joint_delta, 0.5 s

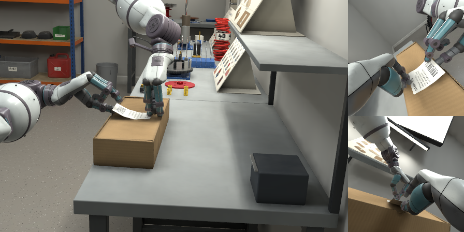R joints 74 34 -92 125 -54 -100 100, 622 -10 852, 87 0 -50, 49 -22 84, 6, tips 21 39 153, 24 77 155, 9 54 93. L joints 122 33 -109 91 118 -42 -50, 743 -5 834, 4 0 -100, 2 100 0, 0, tips 19 -65 142, 33 -59 153, 4 -60 154. Torso joints 392. Base. Camera 849 -1324 1221, -3 96 -29, 100 5 4

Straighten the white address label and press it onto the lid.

R499496502490501505504499t500500500i500500500m500500500 L494498498495498502495501t497513505i502490503m498494502 B500500500
